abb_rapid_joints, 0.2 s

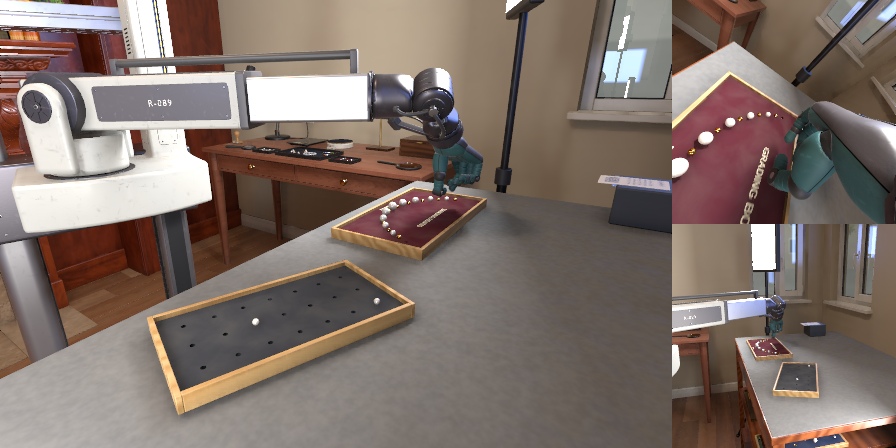R joints -46 91 187 31 -70 -58, 472 591 49, -2 -1 -100, -17 99 0, 5, tips 18 30 104, 18 65 105, 7 36 86, -9 31 78, -18 32 70. Torso joints 601. Camera 998 -50 282, -77 53 -34, 57 82 -2
MoveAbsJ [-46.4,90.8,187.3,31.4,-70.3,-58.4], vmax, fine, tool0;
g_MoveTo 5.5;
Set_thumb [17.8,30.2,103.7];
Set_index [17.9,65.3,104.6];
Set_middle [6.6,36.2,86.1];
Set_ring [-8.6,31.1,78.2];
Set_little [-17.9,32.2,69.6];
Set_torso [601.2];

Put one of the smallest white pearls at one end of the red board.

MoveAbsJ [-42.5,90.9,158.7,29.2,-68.3,-54.0], vmax, fine, tool0;
g_MoveTo 5.8;
Set_thumb [17.8,29.7,104.2];
Set_index [17.8,64.8,104.8];
Set_middle [6.5,36.4,86.1];
Set_ring [-8.6,31.3,77.2];
Set_little [-17.8,32.2,71.0];
